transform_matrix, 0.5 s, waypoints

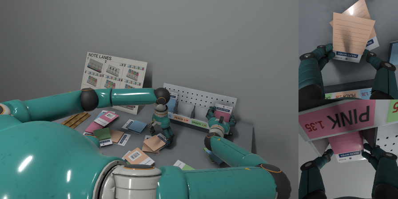R 691 -347 108, 100 -1 -8, 2 99 14, 72, tips 0 -46 146, 12 44 147, -12 42 146. L 490 -110 24, 0 0 -100, 31 95 0, 70, tips 0 45 146, 12 -44 147, -12 -41 147. Base. Camera -161 -363 690, 76 36 -54, 43 -90 -1
right matrix: -0.078 0.020 0.997 0.691 0.146 0.989 -0.009 -0.347 -0.986 0.145 -0.080 0.108; gripper: 0.072; thumb: 0.000 -0.046 0.146; index: 0.012 0.044 0.147; middle: -0.012 0.042 0.146
left matrix: -0.952 0.305 0.004 0.490 0.305 0.952 -0.003 -0.110 -0.005 -0.002 -1.000 0.024; gripper: 0.070; thumb: 0.000 0.045 0.146; index: 0.012 -0.044 0.147; middle: -0.012 -0.041 0.147
base: 0.000 0.000 0.000

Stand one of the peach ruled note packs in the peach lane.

right matrix: -0.078 0.020 0.997 0.691 0.145 0.989 -0.009 -0.347 -0.986 0.144 -0.080 0.108; gripper: 0.083; thumb: 0.000 -0.050 0.146; index: 0.012 0.049 0.147; middle: -0.012 0.048 0.146
left matrix: -0.952 0.305 0.004 0.490 0.305 0.952 -0.003 -0.110 -0.005 -0.001 -1.000 0.024; gripper: 0.055; thumb: 0.000 0.033 0.145; index: 0.012 -0.035 0.147; middle: -0.012 -0.035 0.146
